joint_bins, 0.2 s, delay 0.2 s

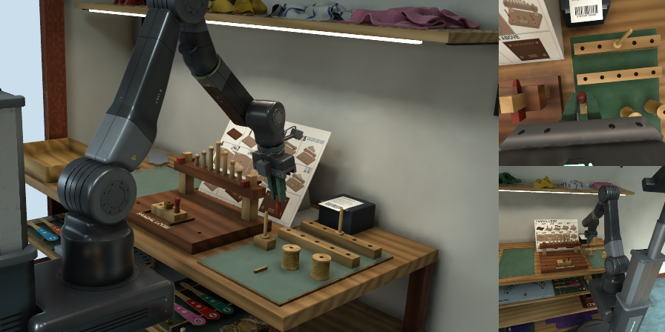R joints -7 36 94 -4 35 11, 581 -6 135, 26 -1 -97, -1 -100 0, 16. Torso joints 480. Base. Camera -524 -1056 626, 66 70 -26, 73 -68 5

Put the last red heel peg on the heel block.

108 117 135 120 134 154 0 128 128 128 128
